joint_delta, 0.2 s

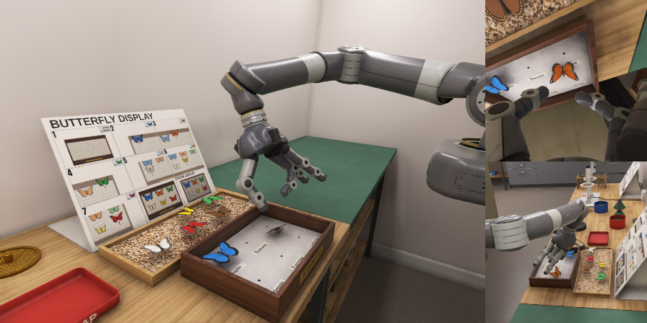R joints 21 78 81 101 156 -103 36, 435 267 905, -41 0 -91, -30 -94 14, 46, tips 0 -44 170, 30 124 157, 0 25 160, -30 125 157. Torso joints 765. Base. Camera 132 819 1156, 57 -78 -26, -80 -60 5

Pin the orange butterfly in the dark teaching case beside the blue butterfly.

R504513497478533490484480t500512488i500500500m500489500r500499500 B500500500
